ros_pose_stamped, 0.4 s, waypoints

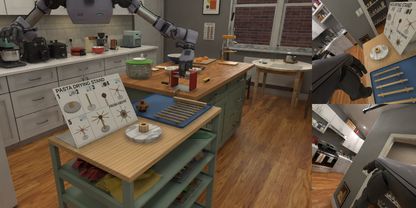R 470 -345 450, 62 10 -78, 79 -9 61, 96, tips 15 -12 123, 26 105 124, 5 106 125, -16 106 122, -40 102 103. L 459 502 268, -3 2 -100, -85 53 4, 38, tips 15 -20 124, 23 -73 125, 5 -73 125, -11 -40 66, -27 -38 60. Base. Camera 1795 48 592, -92 20 -34, 21 98 0
right_pose: {position: {x: 0.4700, y: -0.3454, z: 0.4505}, orientation: {x: 0.685, y: 0.649, z: 0.272, w: 0.188}}
right_gripper: {position: 0.0960}
right_thumb: {thumb_x: 0.0150, thumb_y: -0.0121, thumb_z: 0.1231}
right_index: {index_x: 0.0259, index_y: 0.1054, index_z: 0.1244}
right_middle: {middle_x: 0.0050, middle_y: 0.1063, middle_z: 0.1253}
right_ring: {ring_x: -0.0161, ring_y: 0.1062, ring_z: 0.1217}
right_little: {little_x: -0.0397, little_y: 0.1020, little_z: 0.1032}
left_pose: {position: {x: 0.4588, y: 0.5016, z: 0.2684}, orientation: {x: 0.486, y: -0.874, z: -0.016, w: 0.008}}
left_gripper: {position: 0.0380}
left_thumb: {thumb_x: 0.0152, thumb_y: -0.0203, thumb_z: 0.1245}
left_index: {index_x: 0.0229, index_y: -0.0735, index_z: 0.1255}
left_middle: {middle_x: 0.0050, middle_y: -0.0733, middle_z: 0.1252}
left_ring: {ring_x: -0.0113, ring_y: -0.0399, ring_z: 0.0661}
left_little: {little_x: -0.0270, little_y: -0.0375, little_z: 0.0596}
base: {forward: 0.0000, left: 0.0000, turn_left: 0.000}

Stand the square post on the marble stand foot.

right_pose: {position: {x: 0.4698, y: -0.3455, z: 0.4504}, orientation: {x: 0.685, y: 0.649, z: 0.272, w: 0.189}}
right_thumb: {thumb_x: 0.0150, thumb_y: -0.0120, thumb_z: 0.1231}
right_ring: {ring_x: -0.0161, ring_y: 0.1062, ring_z: 0.1218}
left_pose: {position: {x: 0.3647, y: 0.5655, z: 0.1815}, orientation: {x: 0.397, y: -0.916, z: -0.014, w: -0.048}}
left_gripper: {position: 0.0381}
left_thumb: {thumb_x: 0.0148, thumb_y: -0.0201, thumb_z: 0.1246}
left_index: {index_x: 0.0229, index_y: -0.0729, index_z: 0.1255}
left_middle: {middle_x: 0.0050, middle_y: -0.0726, middle_z: 0.1253}
left_ring: {ring_x: -0.0113, ring_y: -0.0396, ring_z: 0.0664}
left_little: {little_x: -0.0270, little_y: -0.0379, little_z: 0.0600}
base: {forward: 0.0001, left: 0.0001, turn_left: 0.000}
